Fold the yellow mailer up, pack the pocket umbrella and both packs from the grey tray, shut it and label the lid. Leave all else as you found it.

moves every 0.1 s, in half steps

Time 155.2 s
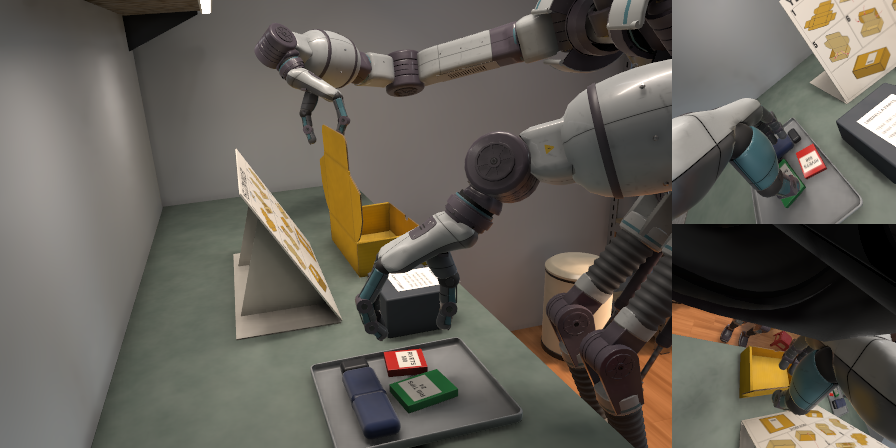C519 R488556579494598480595500468039t521528653i530588655m506588654e548527660 L520598420498600500600502505073t521489653i530396655m506396654e649509380

hold
hold
hold
L500498500
L503498500
hold
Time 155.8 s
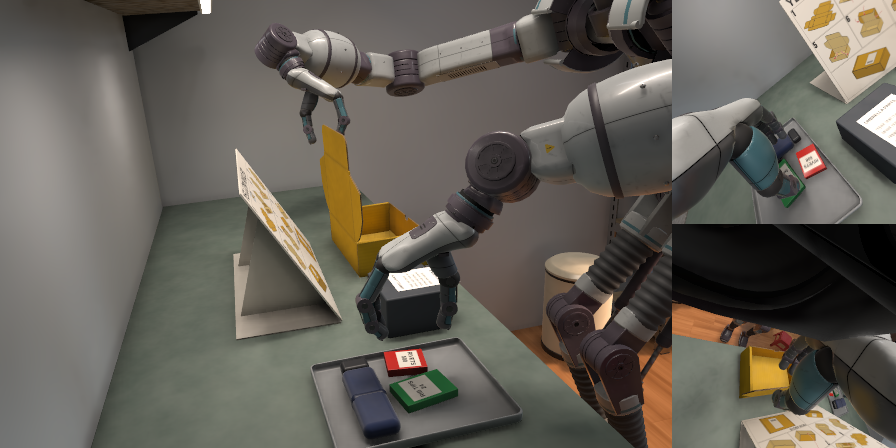C519 R488556579494598480595500468039t521528653i530588655m506588654e548527660 L520598420498600500600502505073t521489653i530396655m506396654e650509380

hold
hold
L496516511t500501500m500499500
L494534522502502499500
L492550526
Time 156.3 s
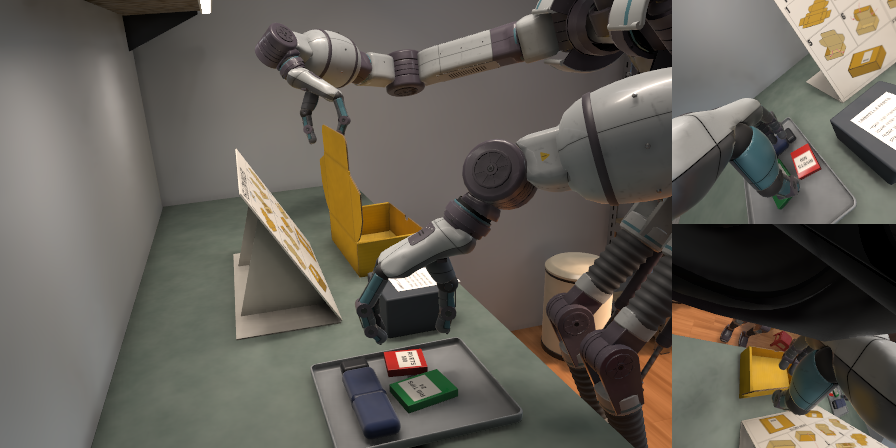C519 R488556579494598480595500468039t521528653i530588655m506588654e548527660 L520602423498600500600502504074t521489653i530396655m506395654e648510380

L493550521e475520504
L495552514e475516504
L497550510
L500548503
L500540503t500498500i500502500m500502500
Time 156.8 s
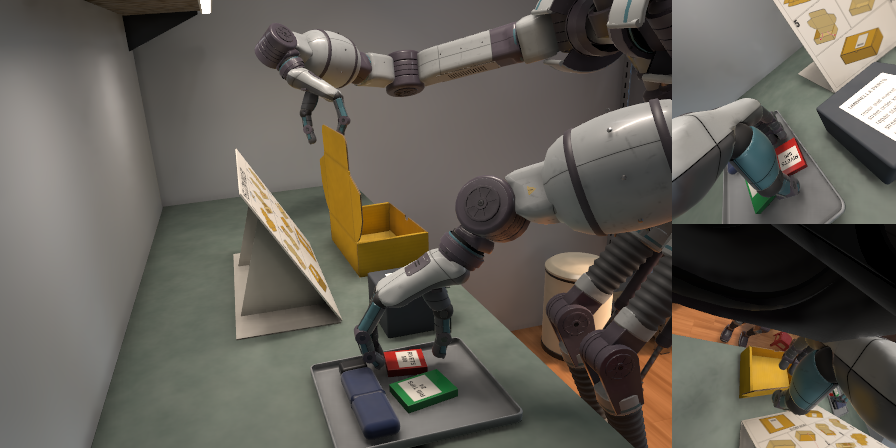C519 R488556579494598480595500468039t521528653i530588655m506588654e548527660 L519615425498600500600502504073t521489653i530396655m506396654e643515381

L494526499t500494500i500505500m500505500
L493514498t500495500i500503500m500501500
Lt501486499i500508499m500503500
Lt502475496i500516498m500507499
L499512498501500494500t503465493i500523497m500512499
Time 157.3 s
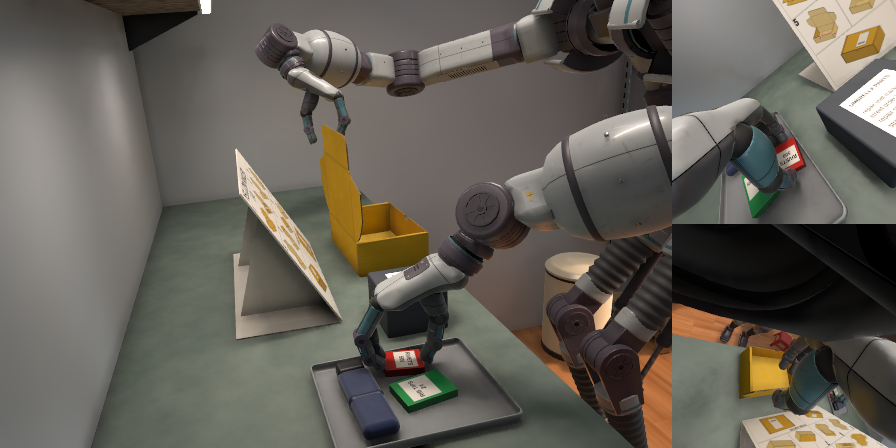C519 R489556579494598480595500468039t521528653i530588655m506588654e548527660 L517615425496600500600504504050t522474652i530406654m506402653e642516381

Lt502476495i500517498
L502516499i500514498m500510499
Lt501484496
Lt501483496i500514497m500510499
Lt501486497i500512498m500508499
Lt501490498i500509498m500507499
L504518499t500496499i500505499m500504499
L502512499t500499500i500502500m500503500
